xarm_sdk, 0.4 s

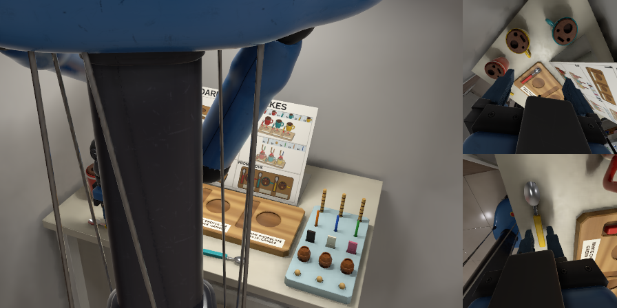R 377 133 35, 0 0 -100, 89 -46 0, 26. L 680 29 278, 0 0 -100, 16 -99 0, 94. Base. Camera -654 -24 843, 85 -13 -51, -14 -99 3
right.set_servo_cartesian([377.3, 132.5, 35.4, -180.0, -0.1, 62.6])
right.set_gripper_position(236)
left.set_servo_cartesian([680.0, 28.6, 278.4, -179.9, 0.1, 9.2])
left.set_gripper_position(850)
base.move(0.0, 0.0, 0.0)

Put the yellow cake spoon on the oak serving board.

right.set_servo_cartesian([376.5, 133.2, 22.3, -180.0, -0.1, 61.6])
left.set_servo_cartesian([679.9, 28.5, 278.4, -179.9, 0.0, 9.2])
